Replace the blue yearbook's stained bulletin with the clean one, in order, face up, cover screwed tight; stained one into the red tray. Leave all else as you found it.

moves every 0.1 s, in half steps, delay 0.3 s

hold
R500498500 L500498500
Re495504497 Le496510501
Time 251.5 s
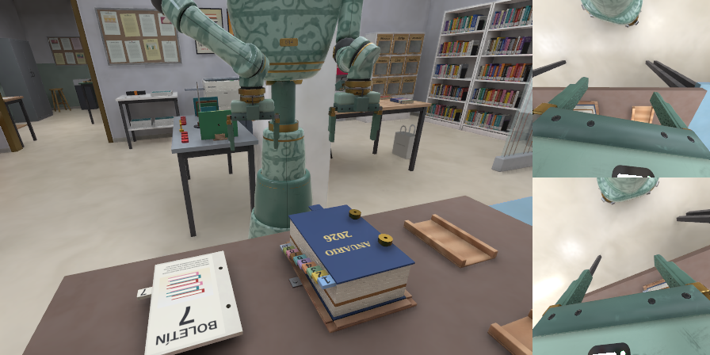C524 R491557429500600500600500507110e438461455 L560556436499600500600501507110e571496508

hold
R499502503e492508496 L499502503e494516502
hold
R501500502
hold
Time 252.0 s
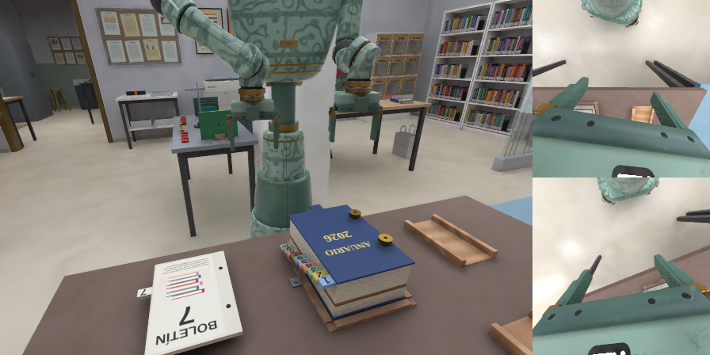C524 R491557429500600500600500507110e437462455 L560556436499600500600501507110e570498508

hold
hold
R501500502500502500500
R499500504502506499500
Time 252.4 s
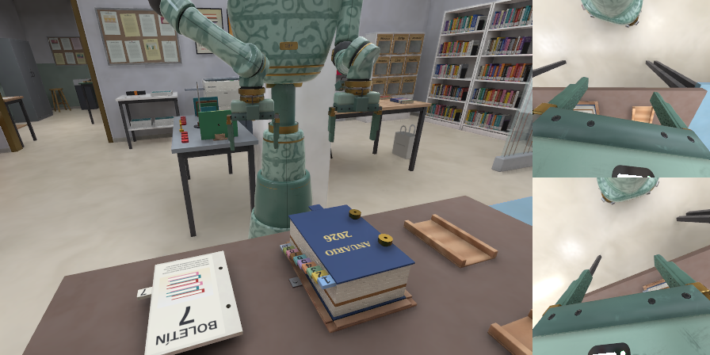C524 R491557429500600500600500507110e436462455 L560556436499600500600501507110e570499508

R499502511505516496500
R497504518506528494500
R495506523510540492500e476522523
R490506527514552491500e470528529
R485506530518562492500e465530535
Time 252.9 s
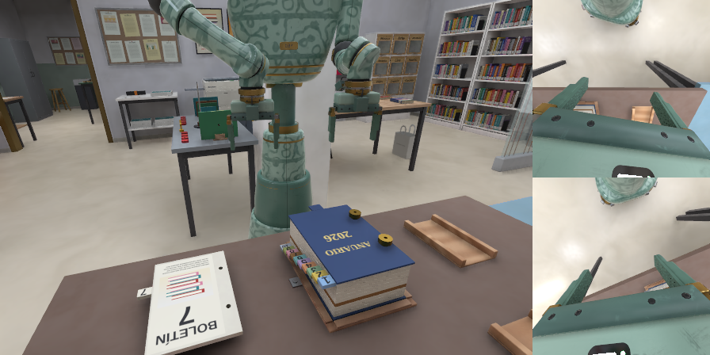C524 R491558430501600501600499502110e436462455 L560556436499600500600501507110e570499508

R479506532521574493500e460530543
R471506533523584494500e455530549
R460504532526592496500e449528557
R447502530529600499500e444526565
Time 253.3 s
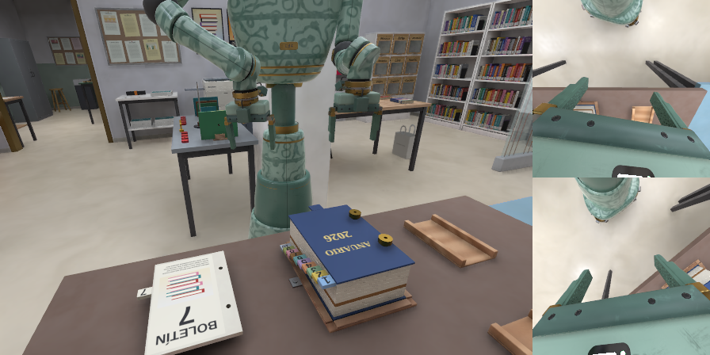C524 R489559435509599509594494466110e430467461 L560556436499600500600501507110e570499508

R429500528532606502500e439520571
R413496525534612506500e437514576
R396492522535616511500e436504578 L500498500
R381486523537620515500e434494581
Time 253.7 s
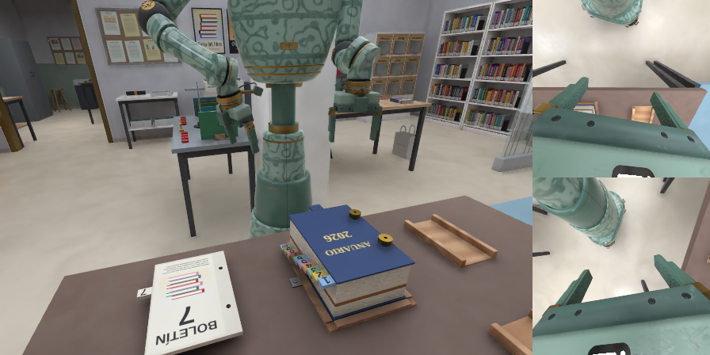C524 R481560442521596518553504416110e420473472 L560556436499600500600501507110e570499508

R368478521537620517500e435482583
R355468521534620520500e436470580
R348456519534620525500e437458576
R343444517532618527500e441448568
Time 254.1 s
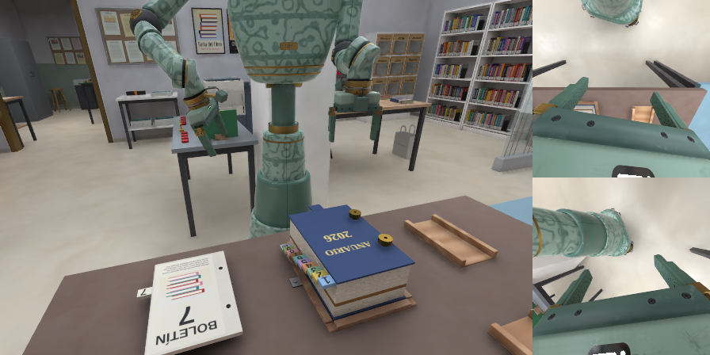C524 R460558446531593520473528408110e406474488 L560556436499600500600501507110e570499508

R346430513528614528500e446438560
R353416507522608528500e451428550
R367406500518602530500e458422539
R384398493516596528500e464420525
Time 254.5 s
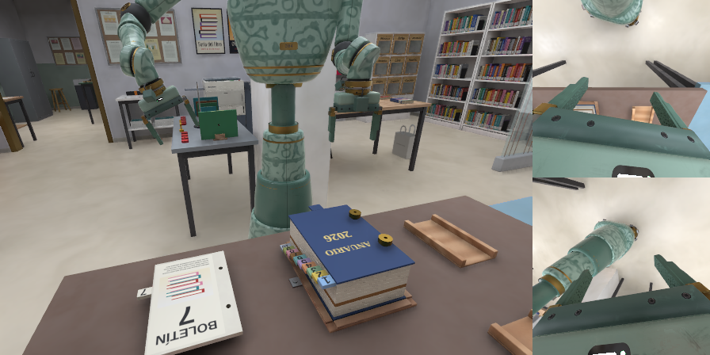C524 R429549450532594515411535470110e393466504 L560556436499600500600501507110e570499508

R402392484513590525500e471420514
R425390477508584525500
R446392470505576521500
R467398465503568520500e488428483
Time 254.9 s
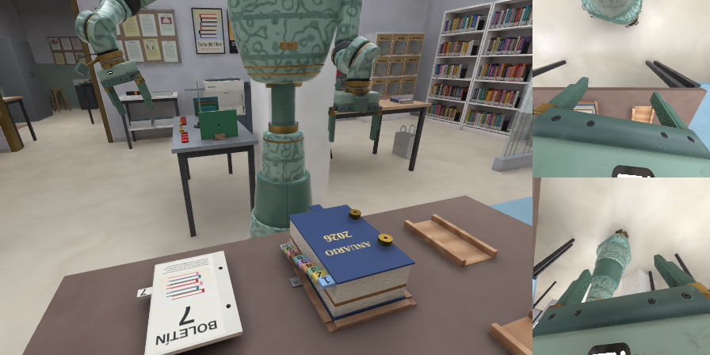C524 R401531451521597508412515544110e384450513 L560556436499600500600501507110e570499508

R487404460501560516500e492430475
R505414458500552513500e496442470
R516426459499546509500
R523438463499540509500
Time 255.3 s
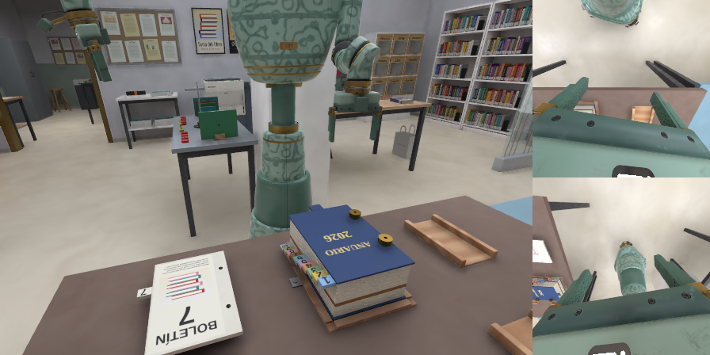C524 R388508445509600504448502585110e380435513 L560556436499600500600501507110e570499508

R528446465498534507500e506464468 Le501500502
R530456471499528504500e504478473
R530468477498524501500
R527474480498518501500
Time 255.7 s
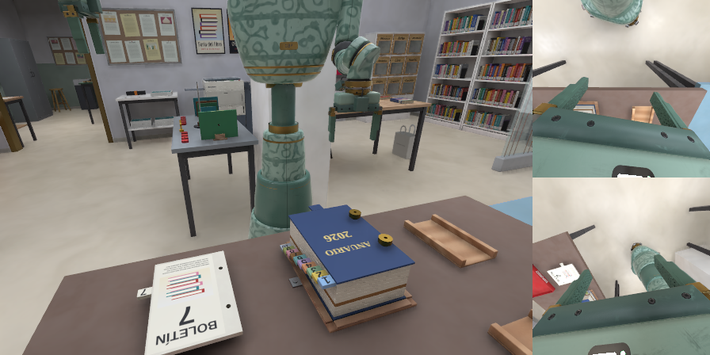C524 R391493436502600501480499598110e380423506 L560556436499600500600501507110e570499508

R521482487498512501500
R515488493500508500500
hold
R502498499
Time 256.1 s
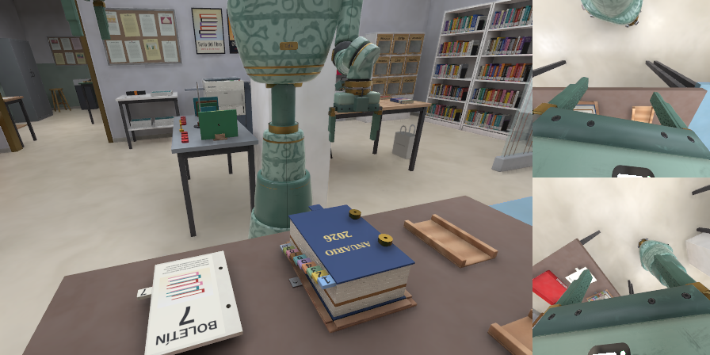C524 R397485431500600500498500600110e381419501 L560556436499600500600501507110e570499508

hold
hold
hold
L500498500
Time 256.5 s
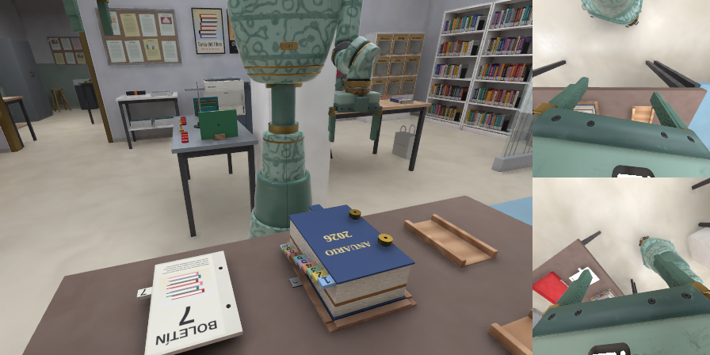C524 R399484430500600500502500600110e382418499 L560556436499600500600501507110e570499508

L496494495498506501500
L488488489497514503500
L481482481495524504500
L472472473493536504500
L463464466489546506500
L455456460487556506500
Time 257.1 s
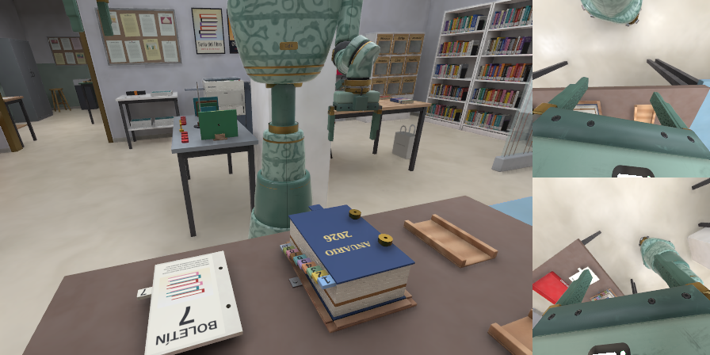C524 R399484430500600500501500600110e382417499 L559555435498600499600502502110e570499507

L448448458485564505500
L442440458483572506500
L436434460480582504500
L433430463477590501500e502482461
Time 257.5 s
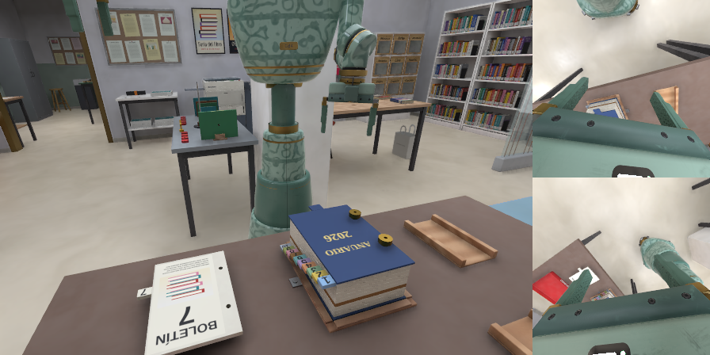C524 R399484430500600500501500600110e382417499 L551548429493600493595504470110e571497502

L428426469475598500500
L424422475472604497500
L423422484470610493500
L423422492470614491500
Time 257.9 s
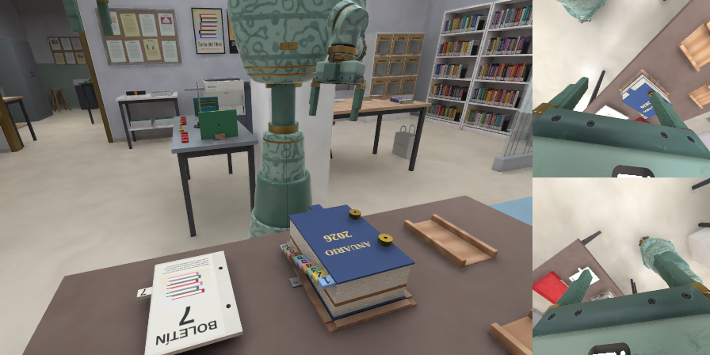C524 R399484430500600500501500600110e382417499 L538534420485598485563498423110e572494495

L427424501468618487500
L430430511468622485500
L435436520467624484500
L442442528466624482500e512462454
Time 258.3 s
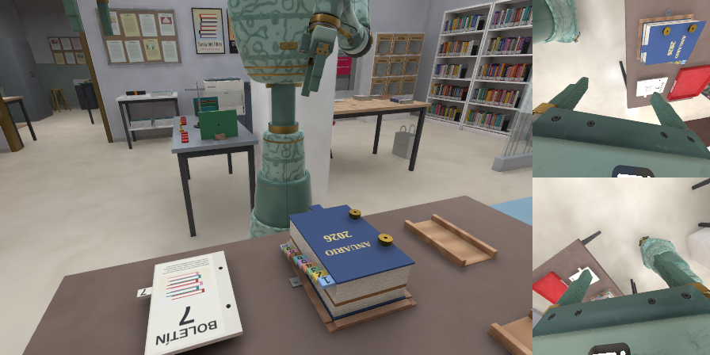C524 R399484430500600500501500600110e382417499 L522518417475595481490478403110e573489485

L451450535468624479500e514460455
L458460539470622479500e511458458
L468468542472620478500e510458461
L477474546475618477500e511458463
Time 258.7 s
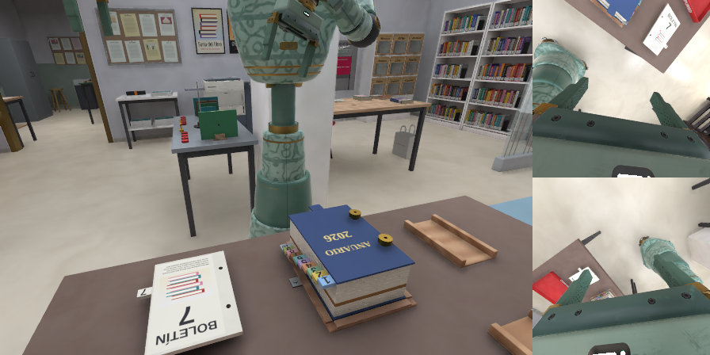C524 R399484430500600500501500600110e382417499 L508505420470594482418465454110e574482475

L486480545477614476500e509458465
L493486542482610477500e508458468
L503492541486604477500e509458472
L509496539489596479500e508460474
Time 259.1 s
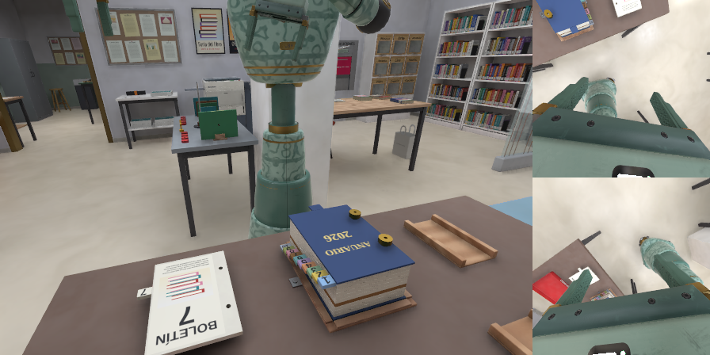C524 R399484430500600500501500600110e382417499 L501498429472595487411480541110e576473467

L514498535491590480500e508462478
L517500532496582480500e506464479
L520500527498574482500e504466482
L520502523499564484500e506470485
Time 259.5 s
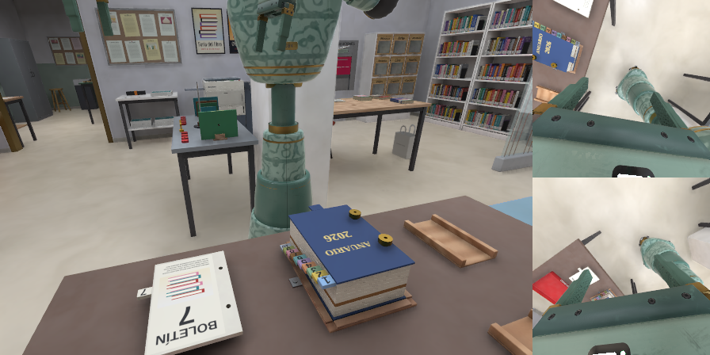C524 R399484430500600500501500600110e382417499 L501496438481598493463499593110e578464461

L519502519499556485500e504472488
L518502517502546487500e501476489
L515502514503536489500e501482491
L511502509502528493500e503488495
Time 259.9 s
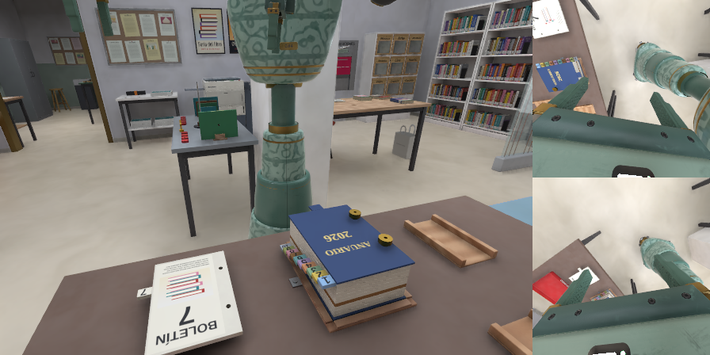C524 R399484430500600500501500600110e382417499 L505497443492600498517504599110e580457457

L508500506501518496500e503490497
L506498504501508497500
hold
L500500500
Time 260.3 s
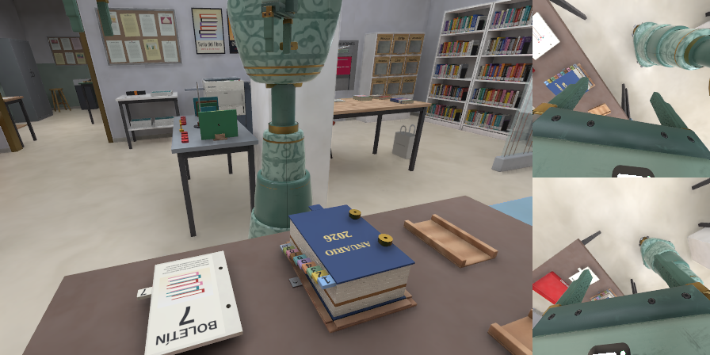C524 R399484430500600500501500600110e382418499 L508497446499600500544501590110e580454455

hold
hold
R500500500 L501500502
R501506502e500510500 L501506502e503500497
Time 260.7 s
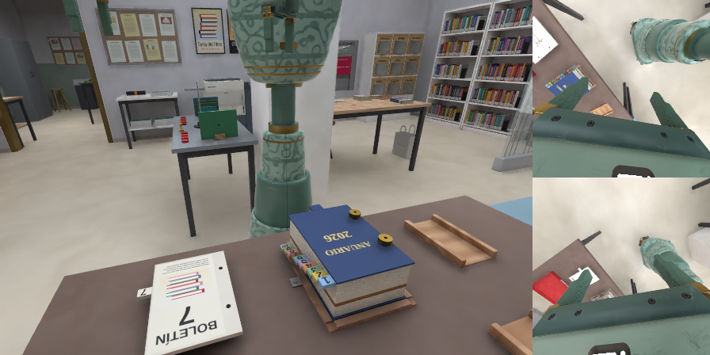C524 R399484430500600500501500600110e382417499 L509497446500600500547500588110e580453455

R501516502e500516500 L500516500e504504494
R501528502e500522500 L500528500e504512492
R500534500e501526497 L500536500e504522492
R500542500e501534497 L500544500e503532495
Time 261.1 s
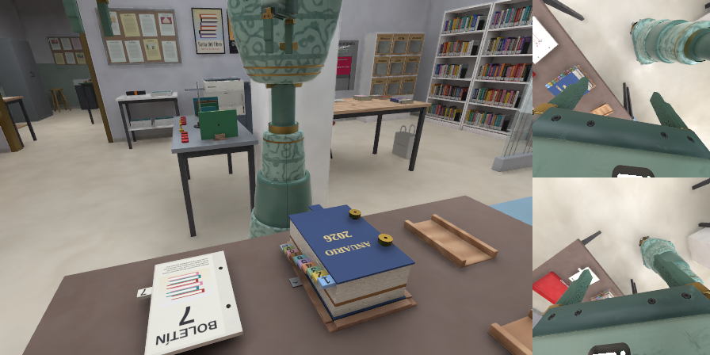C524 R399485430500600500501500600110e382418499 L509498447500600500547500588110e580453455

R500550500e501534496 L500550500e503538497
R500550500e501532496 L501548502e503538497
R500548500e501534497 L501546502e503538497
R502540499e500536500 L500540500e503534495
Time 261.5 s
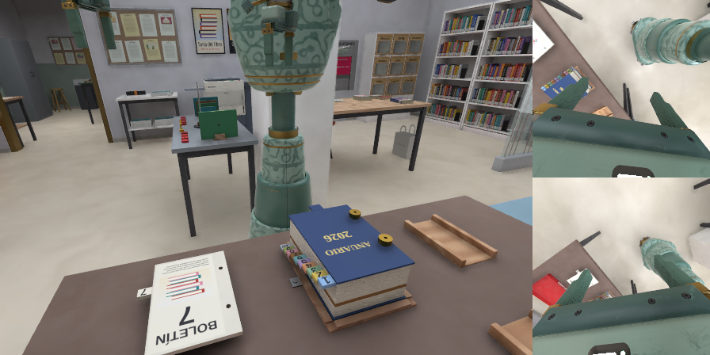C524 R399493430500600500501500600110e382423499 L509507446500600500547500588110e581457454

R503538501e500538500 L500540500e503534495
R501540502e500536500 L500542500e503536495
R501542502e500538500 L500540500e503536495
R500542500e501538497 L501542502e503538495
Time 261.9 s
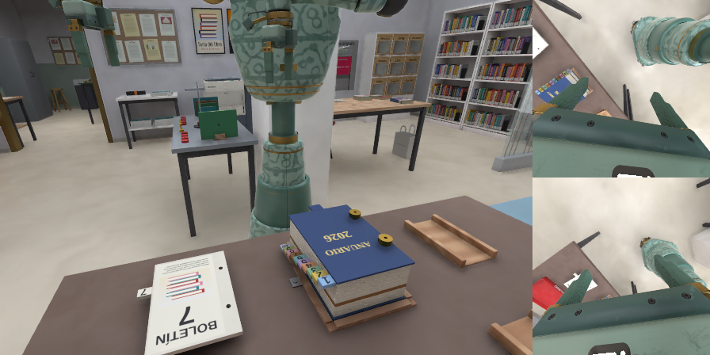C524 R399503430500600500501500600110e382431498 L509516446500600500547500588110e581465453

R500542500e499540498 L501542502e503538495
R500540500e499540498 L502540499e503536495
R501538502e500538500 L502538499e503534495
R501538502e500538500 L500538500e502536493
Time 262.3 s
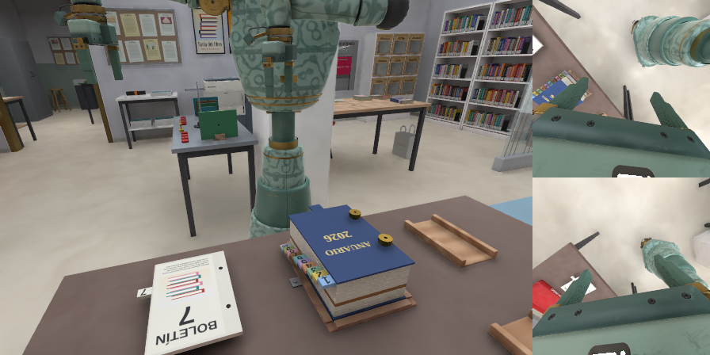C524 R399512430500600500501500600110e382438498 L509526447500600500547500588110e581473452

R500540500e499542498 L500542500e502538493
R500540500e499544498 L501540502e502538493
R502542499e499542498 L501542502e502538493
R503542501e499544498 L501542502e502538493
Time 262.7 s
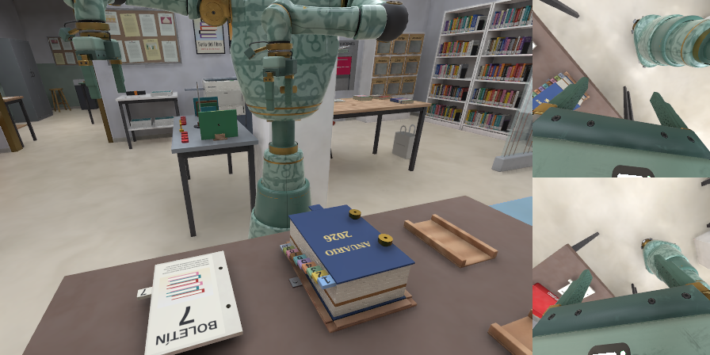C524 R399520430500600500501500600110e382446498 L509534446500600500547500588110e581480451

R501540502e498544501 L500540500e501536491
R501542502e498546501 L500540500e501538491
R500542500e497548499 L500544500e501540491
R500542500e497548499 L500542500e501538491
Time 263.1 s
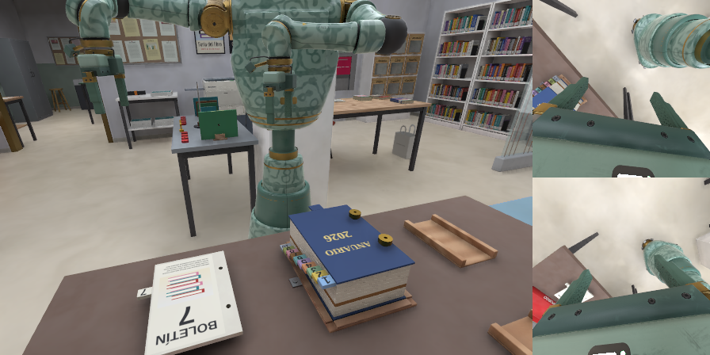C524 R399529430500600500502500600110e382456498 L509543447500600500547500588110e582488449

R500540500e498546501 L500538500e501536489
R501542502e498550501 L499542503e501536489
R501540502e498552501 L499542503e501536489
R500534500e498548501 L500534500e500530487
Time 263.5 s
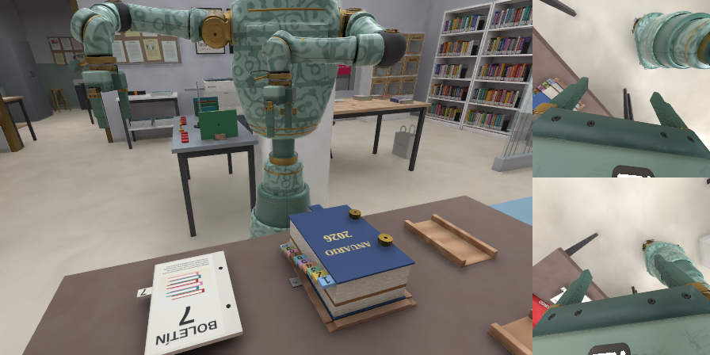C524 R399538430500600500501500600110e381465498 L509552446500600500547500588110e582496447

R500524500e499536503 L501526502e502522487
R501516502e501518502 L501516502e501510489
Le501500496
hold
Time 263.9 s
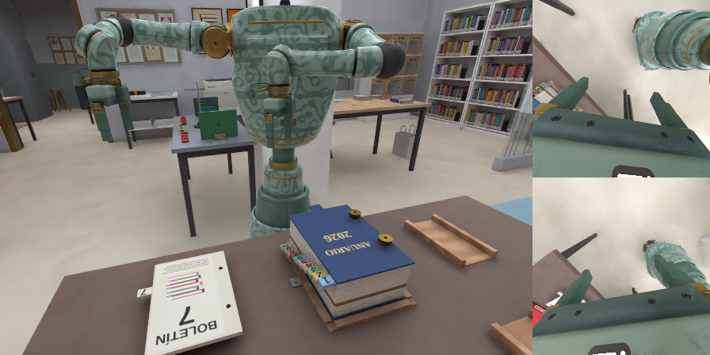C524 R399546430500600500502500600110e381476498 L509560446500600500547500588110e582503445

hold
hold
hold
hold
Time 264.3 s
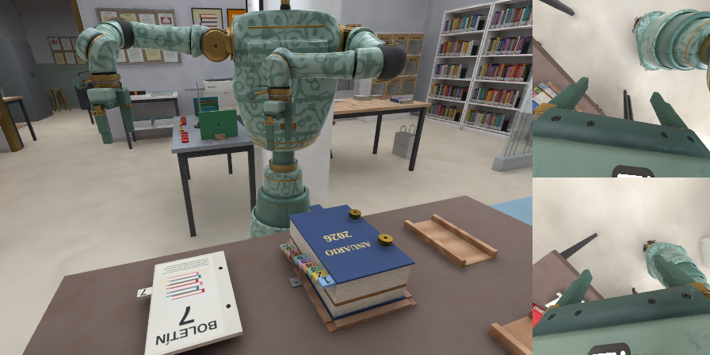C524 R399547430500600500501500600110e381478499 L509561447500600500547500588110e581504444

B501500501
B504500502
B507499504
B509499505
B512499507
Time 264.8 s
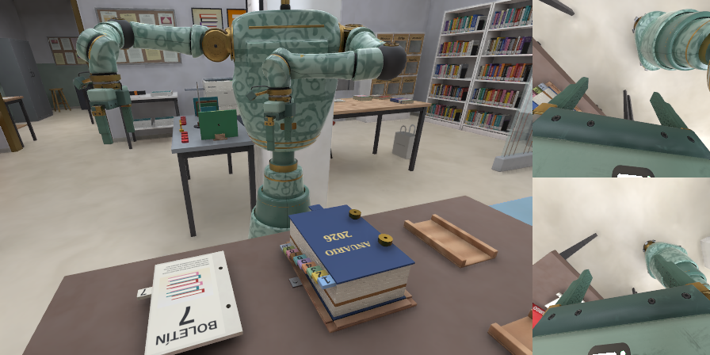C524 R399547430500600500501500600110e381478498 L509561447500600500547500588110e582504444

B515499508
B517499510
B519499511
B522499512
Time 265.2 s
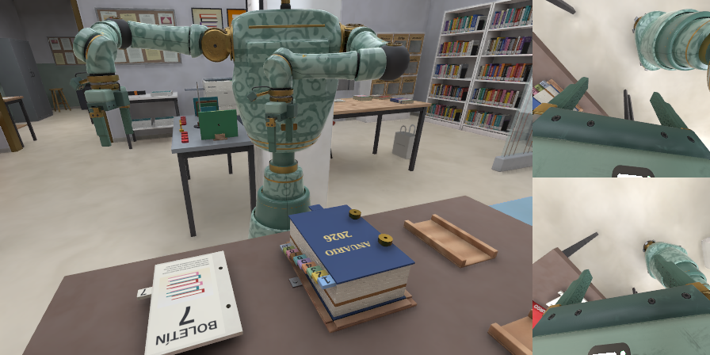C524 R400547425500600500500500600110e381478493 L510561443500600500546500589110e583504441

B524498513
B525498514
B527498515
B528498516
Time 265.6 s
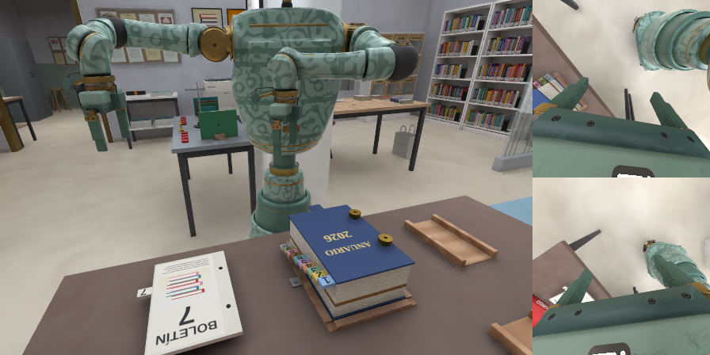C524 R404547413500600500497500600110e383478481 L513561435500600500543500590110e585504435

B530498517
B531498518
B532498518
B532498518
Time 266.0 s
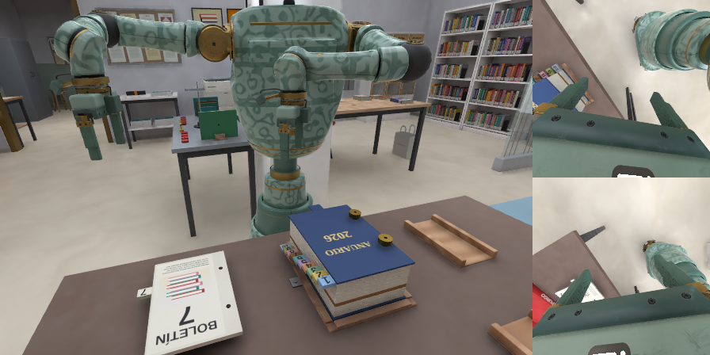C524 R409547397500600500493500600110e385478464 L517561423500600500539500592110e589504427

B532498518
B532498518
B533498519
B533498518
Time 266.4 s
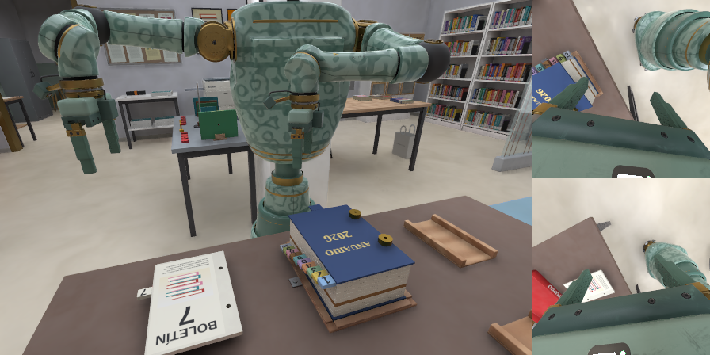C524 R416547378500600500487500599110e389478444 L523561410500600500534500594110e595504418

B531498518
B530498517
B529498517
R501498502 B528498516
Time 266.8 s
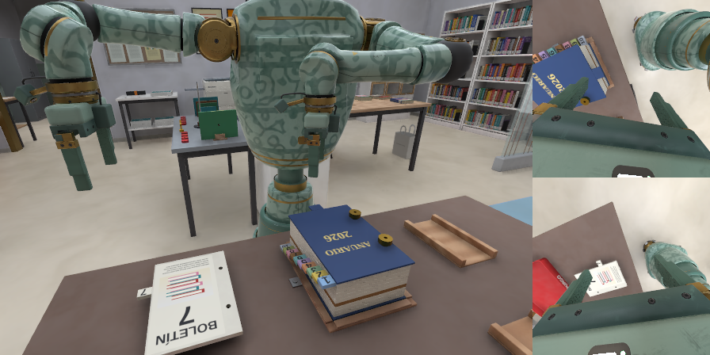C524 R424547360500600500482500598110e394478423 L529561397500600500529500596110e601504409

B526498515
B525498514
B523499512
B521499511
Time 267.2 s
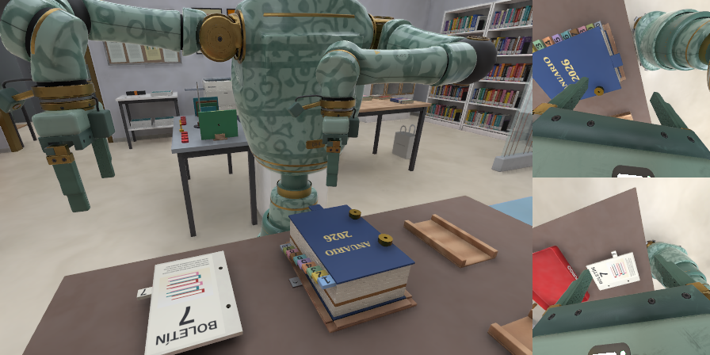C524 R433547343500600500477500597110e399478405 L536561386500600500524500597110e607504401

B518499510
B516498509
B513499508
B511499506
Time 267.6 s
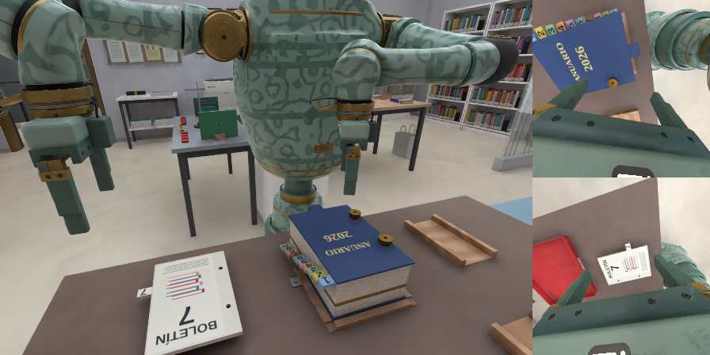C524 R440547330500600500474500596110e404478391 L541561377500600500521500598110e612504394

B508500505
B505500503
hold
hold
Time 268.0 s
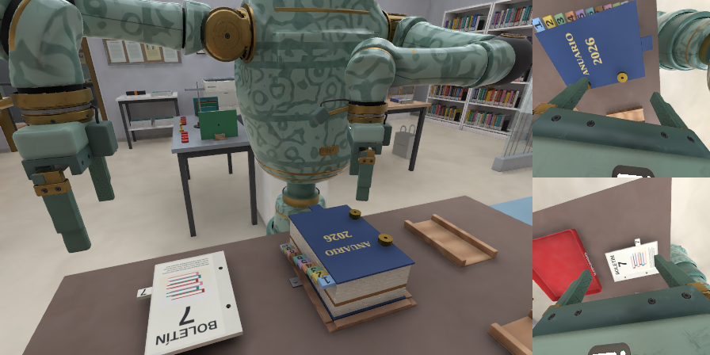C524 R444547323500600500472500596110e407478383 L545561372500600500518500598110e615504391

hold
hold
hold
hold
